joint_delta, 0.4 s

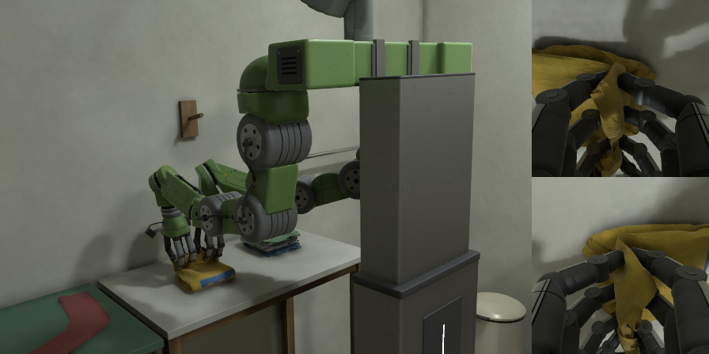R joints -24 31 28 45 140 130 -18, 580 57 54, -3 11 -99, -100 6 4, 0, tips 19 -2 140, 18 13 146, -18 10 145, -18 -7 143. L joints -3 14 54 35 56 -133 -129, 586 144 55, -4 -11 -99, 100 -5 -4, 0, tips 19 4 141, 18 -11 146, -18 -9 144, -18 7 143. Torso joints 678. Base. Camera -649 823 579, 76 -62 -20, -64 -77 -4

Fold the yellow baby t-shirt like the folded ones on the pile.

R502504498487514481511500t500517489i500460472m500462474r500534477 L500512472516499502500500t500481489i500541471m500535476r500467477 T499 B500500500
